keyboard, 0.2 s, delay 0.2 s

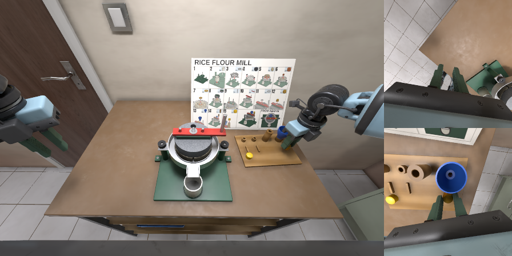R 373 432 317, 0 100 1, 95 0 32, 25. L -335 277 191, -1 100 0, 86 0 52, 24. Base. Head 0 47. Camera 479, 0 73 68, 100 0 0

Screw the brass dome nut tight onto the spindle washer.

R> a16 r33 s2 q1 x6
